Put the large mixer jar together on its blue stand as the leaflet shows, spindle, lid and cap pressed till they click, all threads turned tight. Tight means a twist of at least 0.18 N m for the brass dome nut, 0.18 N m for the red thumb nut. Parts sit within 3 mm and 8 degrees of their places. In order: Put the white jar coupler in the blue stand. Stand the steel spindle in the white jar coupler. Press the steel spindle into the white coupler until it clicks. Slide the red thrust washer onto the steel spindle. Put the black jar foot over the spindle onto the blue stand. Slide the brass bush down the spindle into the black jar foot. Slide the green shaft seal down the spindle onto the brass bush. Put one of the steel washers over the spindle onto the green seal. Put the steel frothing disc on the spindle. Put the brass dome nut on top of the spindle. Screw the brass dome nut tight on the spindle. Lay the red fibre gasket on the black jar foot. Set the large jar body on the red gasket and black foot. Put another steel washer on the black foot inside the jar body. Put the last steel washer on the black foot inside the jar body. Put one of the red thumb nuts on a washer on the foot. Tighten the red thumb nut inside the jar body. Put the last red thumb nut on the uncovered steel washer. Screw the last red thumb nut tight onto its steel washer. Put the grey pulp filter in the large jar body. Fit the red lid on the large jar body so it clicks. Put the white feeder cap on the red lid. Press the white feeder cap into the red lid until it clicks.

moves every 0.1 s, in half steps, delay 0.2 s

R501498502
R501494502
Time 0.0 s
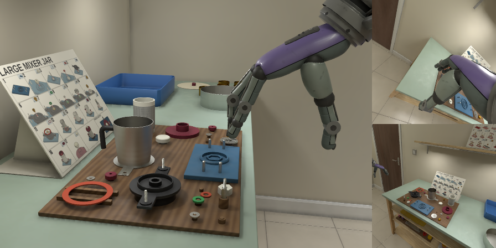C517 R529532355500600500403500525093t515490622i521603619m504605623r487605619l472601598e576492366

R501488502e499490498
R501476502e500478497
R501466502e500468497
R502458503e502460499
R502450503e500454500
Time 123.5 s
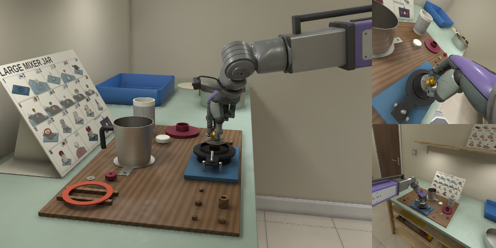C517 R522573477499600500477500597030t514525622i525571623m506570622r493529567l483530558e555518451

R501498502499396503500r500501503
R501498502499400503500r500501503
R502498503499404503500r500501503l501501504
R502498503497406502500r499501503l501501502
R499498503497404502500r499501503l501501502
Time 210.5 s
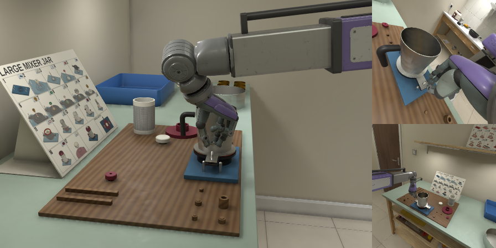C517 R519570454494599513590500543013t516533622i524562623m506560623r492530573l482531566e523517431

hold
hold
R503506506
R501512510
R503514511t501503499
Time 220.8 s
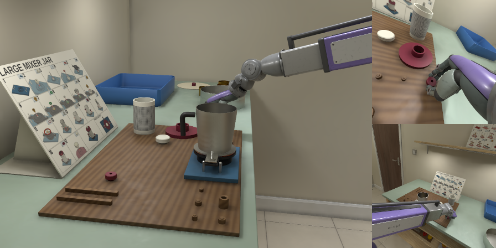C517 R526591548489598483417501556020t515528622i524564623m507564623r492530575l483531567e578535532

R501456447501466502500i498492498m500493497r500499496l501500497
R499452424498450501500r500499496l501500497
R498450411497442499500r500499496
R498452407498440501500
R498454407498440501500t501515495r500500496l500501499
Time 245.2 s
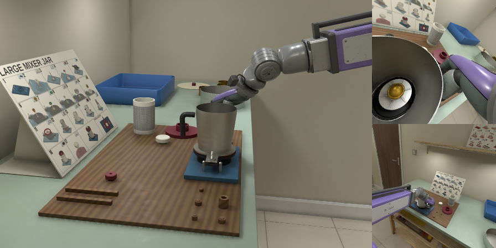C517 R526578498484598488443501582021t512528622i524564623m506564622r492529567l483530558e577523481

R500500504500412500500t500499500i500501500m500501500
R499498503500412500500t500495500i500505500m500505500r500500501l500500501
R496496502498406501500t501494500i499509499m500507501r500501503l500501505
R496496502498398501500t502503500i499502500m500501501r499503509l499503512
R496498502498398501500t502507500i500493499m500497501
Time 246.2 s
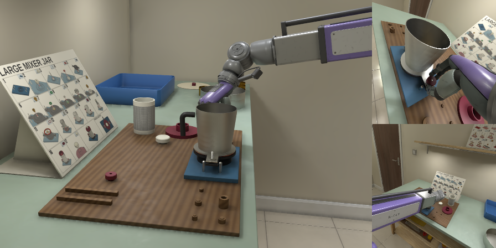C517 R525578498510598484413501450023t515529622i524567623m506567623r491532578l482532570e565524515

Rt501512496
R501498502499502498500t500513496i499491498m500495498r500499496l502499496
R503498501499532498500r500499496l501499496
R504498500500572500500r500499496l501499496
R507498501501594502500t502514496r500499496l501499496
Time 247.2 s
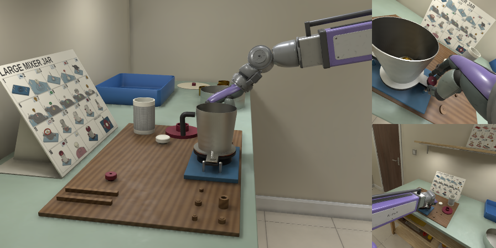C517 R526578498497598480403502523020t513530622i525565623m506566622r491529569l484530559e579523499

R502498499503588501500t504515495i499492498m500494498
R500498500503554501500t502506498i500497499m500498499r500499500l500500501
R500498500503514501500t501500500i500501500m500501500r500500502
R501500502500466500500t500499500
R499500503499430498500i499501500m500501500
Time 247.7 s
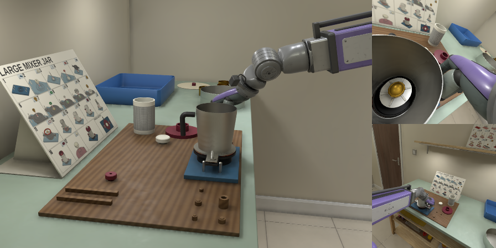C517 R526578498485598488442501582020t513530622i525565623m506565623r492529566l483531557e577523481

R500500504499414498500t500499500m500501500
R500498504500412500500t500498500i500502500m500503500
R498498505499410503500t500494500i500507500m500506500r500500502l500500503
R497498503498402501500t501494500i500508500r500501503l500500505
R496496502498398501500t501496500i500504500l500501509
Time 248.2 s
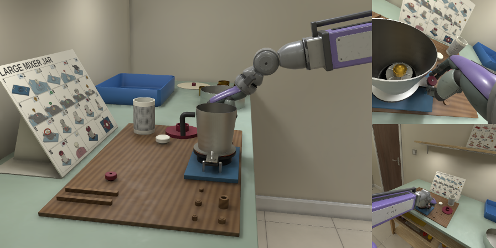C517 R526578498495598482407502537025t513528622i524568623m506568623r492529568l483530558e579523495

R496496500498398501500r500501503l500501507
R497498499498412501500t501500500r500501503l500501504
R498498501496450502500i500499500r500501503l500501502
Rr500501503l500501502
Rr500501503l500501502
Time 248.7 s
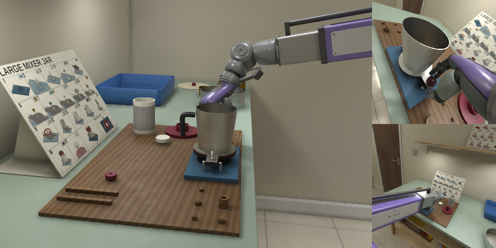C517 R525578498510598485413501451036t514522622i524574623m506573623r492530574l482531566e566524514

Rl500501502
Rl500501503
hold
Rt500503500i500494500m500497500
R503498501t500505500i500492500m500495500
Rt500505500i500491500m500495500
R503498501502502499500t500505500m500495500
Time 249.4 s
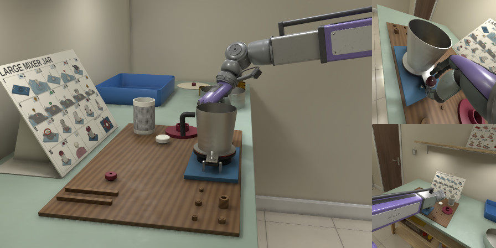C517 R525578498511598484416500445034t515523622i524572623m506573623r492532578l482532570e564524516

Rt500504500i499497500m500495500
R502498499500500500500t500505500m500496500
Rt501505498i499494499m500498499r500500499
Rt502511496i499491498m500496498r500499496l501499497
R501498502500512500500t502512496i499490498m500495498l501499496
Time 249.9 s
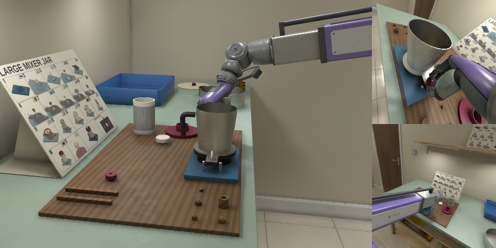C517 R525578498511598485416501446022t515528622i524566623m506565623r492532578l482532570e564524515

R503498501500548500500t502513496i499490498m500495498r500499496l502499496
R505498502500582500500r500499496l502499496
R507498501500598500500t502514496i498490498m500494498r500499496l501499496
R506498499501600502500t503517495i498489498r500499496l501499496
R506498499501596502500t504519493m500493497r500499496l501499496
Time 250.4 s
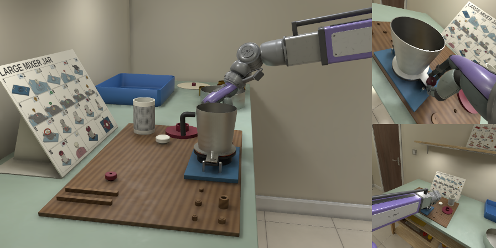C517 R525578498505598481401502485020t514529622i525564623m506564622r492530574l483531565e571523510

R504498498501588502500r500499496l501500497
R504498498503588501500i497489497r500499496l500500497
R503498497503590501500r500499496
R501498497503576501500t503511497i498493499m500495499r500500498
R500498500503540501500t500501500i500498500m500499500r500500501l500500501
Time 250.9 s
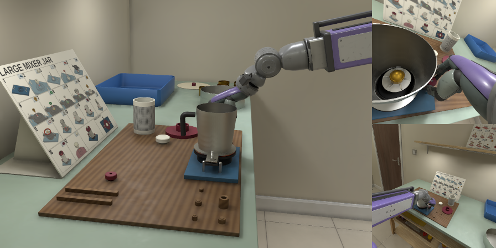C517 R526578498490598483419502559019t513530622i525564623m506564622r492529569l484530559e580523489

R501498502500496500500t500499500i501500500m500500499r500501502
R501498502499450498500t500499500m500500499
R499500503500420500500t500499500i500501500m500501500l501500501
R500500504500410500500m500501500
R500498504500410500500t500496500i500504500m500504500
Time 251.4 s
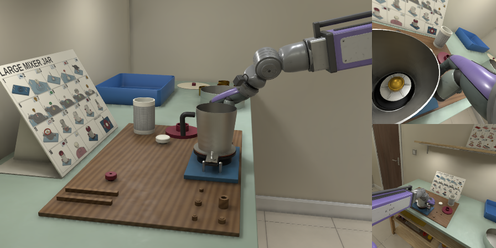C517 R526578498489598485425502567023t514527622i526565623m506566622r492529569l483530559e578523485

R497496503499406503500t500494500i499509499m500508500r499501503l500500503
R496496502499398503500t501498500i499507499m500503501r499501507l499501507
R496498502498396501500t502507500i498494500m500497501r499502508l498502511
R496498500498400501500t501507500i499495500m500496500
R498498501498428501500t501506500m500495500
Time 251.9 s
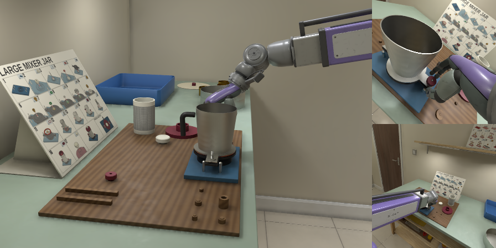C517 R526578498503598482400501493034t514523622i525573623m506572623r492530573l483530563e575523505

R501498502497468499500t500500499i500496500m500495500
R502498499497490499500t500504498i500493499m500498499l501501500
Rt501511496i499490498m500496498r500499496l501500498
Rt502519494i498489498m500494497l502499496
Rt502516495i498491498m500495498r500499496
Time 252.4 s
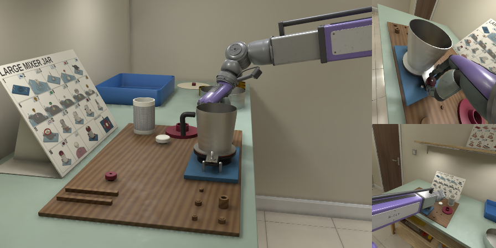C517 R525578498511598485417501445022t515528622i524566623m506566623r491532578l482532570e564524515

R503498501500526500500t502513497m500497499r500499496l502500496
R503498501500566500500r500499496l502499496
R505498502500590500500t503513496m499496499r500499496l501499496
R507498501500600500500t503516495i499491498m499495498r500499496l501499496
R506498499500598500500t504518494i499490498m500494498r500499496
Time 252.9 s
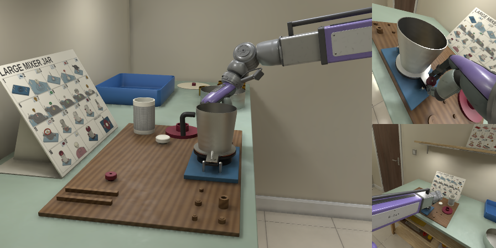C517 R525578498506598482404501473021t514529622i524565623m507565622r492530573l484530564e569524512

R504498498503594501500r500499496l501500498
R502498499503588501500i498489498m500494498r500499496l500501498
R501498497501590502500r500499496
R503498497503590501500t504516495i498490498
R502498499503562501500t502507498i499496499m500498499r500500499
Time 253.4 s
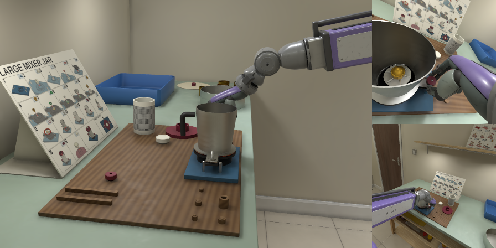C517 R526578498491598483418502557020t513530622i524565623m506565622r492529568l483530559e580523492

R498498501503522501500t501500500i501500500m501500500r500501502l500500501
R499498503500476500500t500499500i500501500m500501500
R499500503500436500500i500501500m500501500r500500501
R500500504500416500500t500499500i500501500m500501500
R500498504500410500500t500498500i500502500m500502500l501499500
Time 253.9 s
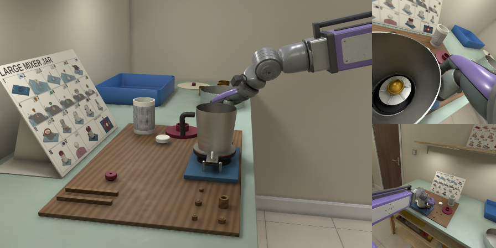C517 R526578498487598486432502573023t514528622i525567623m506566622r492529569l483530559e577523483

R499498503500410500500t500494499i500506499m500506500r500500502l500500502
R496498502498404501500t501494500i499507499m500507500r500502505l499501504
R496496502498398501500t502503500i499496499m500499500r499503509l499503512
R496496502496398502500i499500500l499502510
R498498501496408502500i500502500
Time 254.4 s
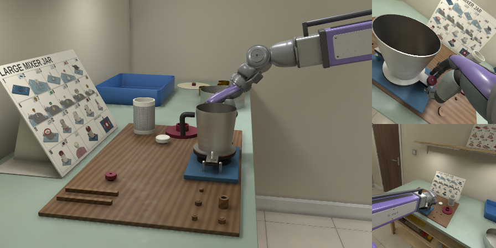C517 R526578498503598482400502496035t514523622i524573623m506572622r492530572l483531562e577523502

R498498501498442501500t500504500m500496500
Rt500504500m500496500
Rm500499500
Rt500504499i500498500r500499498
Rt501508497i499495500m500497499r500499496l501499497
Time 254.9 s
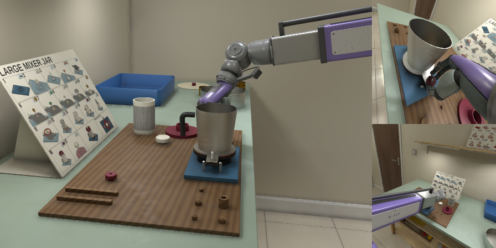C517 R525578498511598485416501445026t515530622i524574623m506567623r491532579l482532570e564524515

R502498499500506500500t501509497m500496499l502499496
R502500499500540500500t501509497i500495499m500494498r500499496
R504500500500576500500t501509497m500493498r500499496l502500496
R506498499500596500500t502512496i500496499r500499496l501499496
R506498499500602500500t503514495i499495499m500492497r500499496l501499496
R504498498501598502500t503516495i499494500m499491497r500499496l501499496
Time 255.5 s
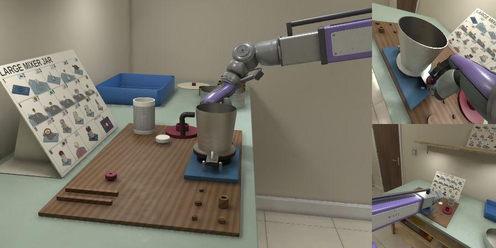C517 R525578498507598482404501471021t514531621i524569622m506566623r491530574l483531565e571524511

R504498498501590502500i499494499r500499496
R501498497503588501500t503516494r500499496l500500498
R501498497503590501500m500492497r500499496l500501498
R500498500503584501500t502512496i499496499m500495498l500500499
R498498501503548501500t500504499i500499500m500499499r500500501l500500501
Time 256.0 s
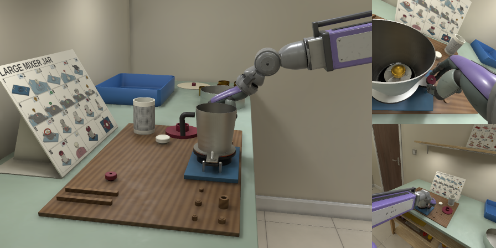C517 R526578498492598482413502548020t515532622i524569623m506565622r491529570l484530560e580523490

R497498503501504502500t500501500i500501500m500501500
R497498503500458500500t501500500m500501500r500501502
R497500503500426500500i500502500m500501500
R500500504500412500500t500500499i500502500m500502500
R498498505500412500500t500498499i500504500m500504500
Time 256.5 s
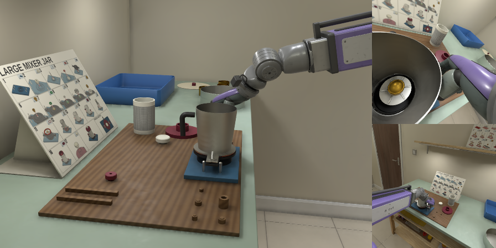C517 R526578498487598486432501574023t515529622i523569622m506566622r492528569l483530559e578523484

R497498503498408501500t500493499i500505500m500506500r500501503l500500504
R496498502499400503500t500493500l500499505
R496496502499396503500t500495501i500501501m501503501r500501503l499501507
R496496502498400501500r500501503
R496498502498420501500i500498500r500501503
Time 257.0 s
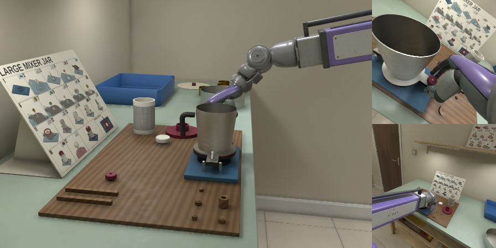C517 R526578498502598482400502497034t515524621i524575622m505572622r492530572l483530562e576523504

R499498503498458501500i500498500r500501503l500501502
R503498501497488499500r500501503l500501502
Rl500501504
R500498500l500501503
hold
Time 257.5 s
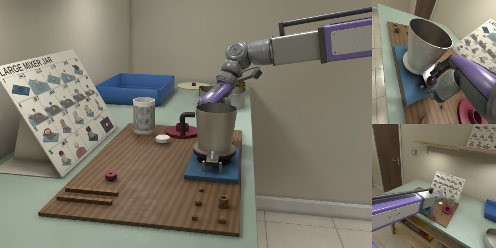C517 R525578498511598485417501445036t515522622i524573623m506573623r492531577l482531568e564524516

hold
Rt500504500i500496500m500496500
R500498500500502500500t500506500i500494500m500494500
Ri500493500m500494500
Rt500505500i500493500m500494500
Rt500505500i500498500m500495500
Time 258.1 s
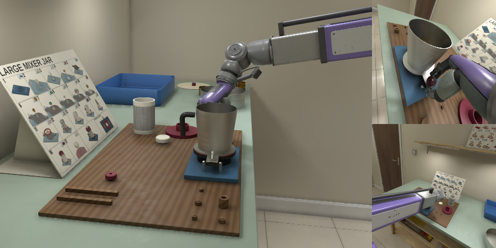C517 R525578498511598484416501445032t515524622i524571623m506571623r492532578l482532570e564524515

Rt500502499i500497499m500498499
Rt501508497i499494499m500496498r500499497l501500499
R501500502500506500500t501512495i499491498m500494497r500499496l501499496
R503498501500540500500t501512496r500499496l502499496
R505498502500578500500t501512496i499491498m499494498r500499496l502499496
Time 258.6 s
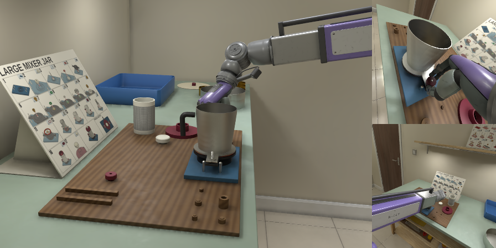C517 R525578498511598484416501446023t515528622i524566623m506566623r492532578l482532570e564524515

R507498501500596500500t502513496m499494498r500499496l502500496
R505498502503600501500t503516495i498491498m499492497r500499496l501499496
R504498500503596501500t504518494i498490498m500492497r500499496l501499496
R504498498501592502500r500499496l500499496
R503498497501588502500r500499496
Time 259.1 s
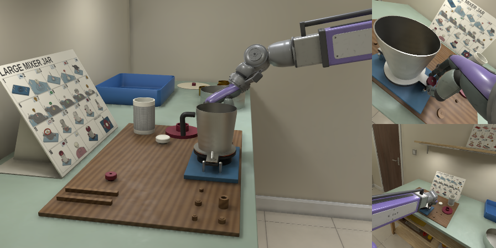C517 R525578498500598481400502509020t514529621i524564623m506564622r492530572l484531563e577523502

R503498497503590501500r500499496
R502498499503584501500t502513496i499493498m500494498
R500498500503548501500t501504499i500498499m500498499r500500501l500500501
R499498503502504499500t500499500i500501500m500501500r500501502
R499498503499458498500
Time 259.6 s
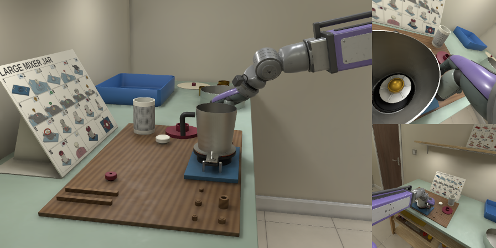C517 R526578498486598486434501575020t514529621i524564623m506564622r492529568l483530559e577523482

R499500503499424498500i499501500m500501500
R500500504500412500500t500499500i500501500m500501500
R499498503499412503500t500497500i500503500m500503500
R499498503499408503500t500494500i500508500m500507500r500500503l500500503
R497498503498400501500t500495500i499507500m500506500r499500504l500501505
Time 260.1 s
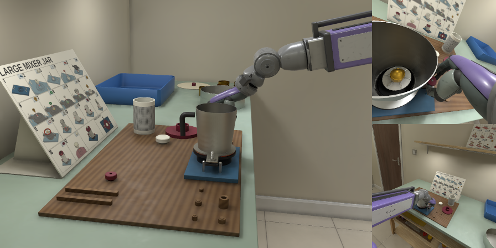C517 R525578498491598484417502556024t515527622i524567623m506566623r492529570l483530560e579523492

R496496502498396501500t500505500i499494500m500495500r499502508l499503510
R496496500498400501500t501506500i500493500m500495500
R497498499498420501500i500492499m500495500l499502506
R500498500497460499500t500504500i500495499m500496500
R502498499497488499500t500502499i500495499m500499499r500500499l500500501
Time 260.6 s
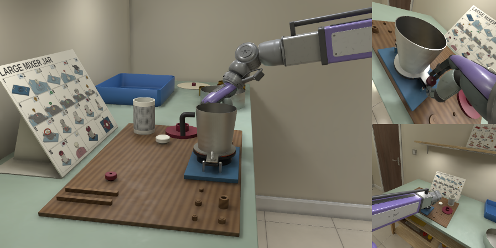C517 R525578498508598484408501461025t515527622i524568623m506567623r491531577l482532568e568524512

Rt500509497i499492499m500496498r500499496l501500498
Rt501516494i498489498m500494497l501499496
Rt502518494i498489498m500493498r500499496l502499496
R503498501500518500500i498488497r500499496l502499496
R503498503500556500500m499493498r500499496l502500496
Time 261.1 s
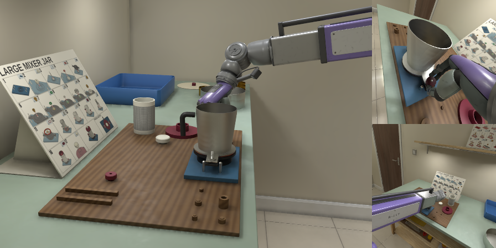C517 R525578498511598484416501445021t515529621i524565623m506564622r491531576l482532568e564524515

R505500502500586500500r500499496l501499496
R507500501502598499500r500499496l501499496
R506500499502600499500r500499496l500499496
R504498498501594502500
R504498498501588502500r500499496
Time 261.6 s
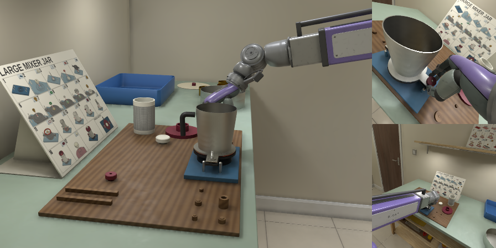C517 R525578498504598481401501488020t514529621i524565623m506564622r492529572l484531562e575523505

R504500498501588502500
R501500497502592499500r500500496l500501499
R501498497503572501500t502509498i499495499m500497499r500500499
R500498500503532501500t501500500i500501500m500499500r500500501l500500501
R501500502502484499500t500499500m500501500r500500502
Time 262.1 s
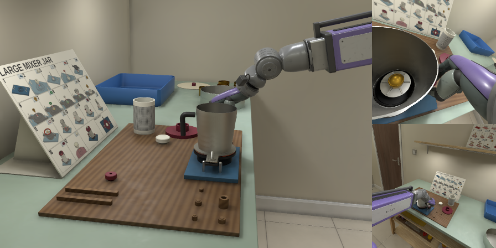C517 R526578498487598485432502573020t514529621i524564623m505563622r492528567l483530558e578523485

R499500503499442498500
R499500503499418498500t500499500i500501500m500501500
R500498504500412500500m500501500
R498498505499412503500t500495500i500505500m500506500l500500501
R497498503498404501500i500507499m500507500r500501503l500501506
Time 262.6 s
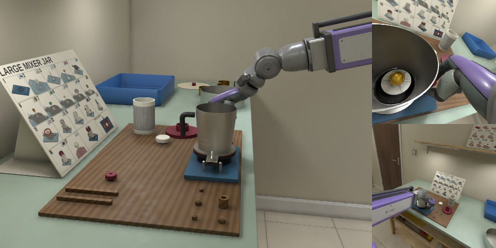C517 R526578498491598484417502556024t514527622i524567623m505565622r492528569l483530559e579523489

R496498502498398501500t501502500i500499500m501500500r499503509l499502512
R496496500498398501500t501506500i500495500m501496500
R496496500496404502500i500496500m501496500
R498498501496436502500t501505500i500496500m500496500
R500498500497474499500t501502500m500499500
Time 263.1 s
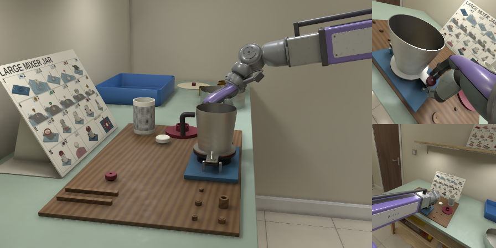C517 R525578498507598483404502471027t514526622i524569623m506568623r491531577l482531568e570524510

R502498499499494498500t501508498i499494499m500497499r500499497l501500499
Rt501515495i499491498m500494498r501499496l501499496
Rt502517493i499490497m500493497l502499496
R502498499500502500500t502518493i499488497m499492497r500499496l502499496
R503498501500532500500t502517494r500499496l502500496
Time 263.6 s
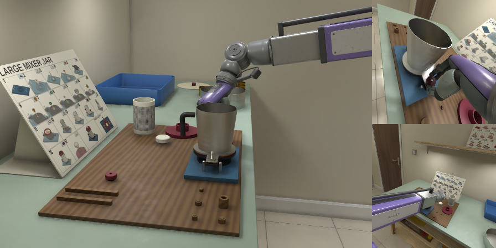C517 R525578498511598485417501445021t515530622i524566623m506565622r491531577l482531568e564524516

R504498500500572500500r500499496l501499496
R506498499500594500500m500494498r500499496l501499496
R506498499500600500500r500499496l500500497
R504498500501598502500
R504498498501592502500t505517494r500499496l500501498
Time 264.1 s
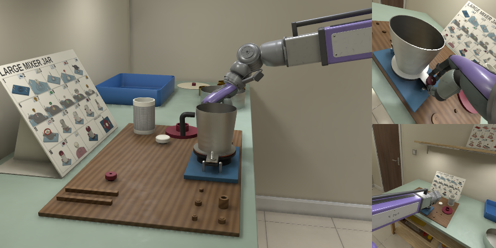C517 R525578498504598481401502486019t513530621i525565623m506563622r492529572l484530561e573524507

R503498497501590502500
R503498497503590501500r500500496l500501498
R501498497503586501500t504514496i497491499m500496499r500500497
R500498500503554501500t502505499i499497500m500498500r500500499l500500501
R498498501503514501500t500499500i501500500m500501500r500500502
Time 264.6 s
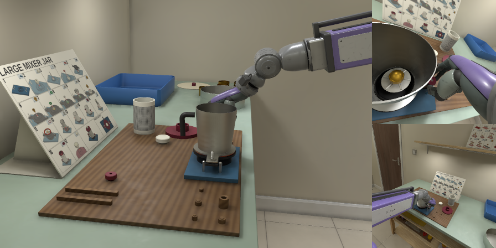C517 R526578498490598483420502560019t513531621i525565623m506563622r492528568l484531558e579523487

R499500503500468500500i501501500l500500501
R499500503499430498500l500500501
R499500503500414500500t501500500i500501500m500501500
R497498503500412500500t500498500i500503499m500503500
R497498503498410501500t500494500i499506499m500507500r500500502l500500503
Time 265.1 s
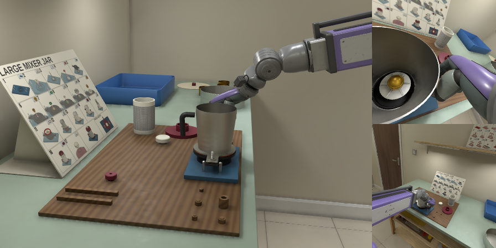C517 R526578498489598485423502564023t513528622i526567623m506565622r492529568l483531558e579523487

R497498503498402501500t501494500m501508500r500502505l500500505
R496496502498398501500t502496500i499503500m501505500r500502506l500499506
R496496500498400501500r499502506l499501507
R498498501498414501500r499501503l499501506
R501498502497450499500i499500500r500501503l500501504
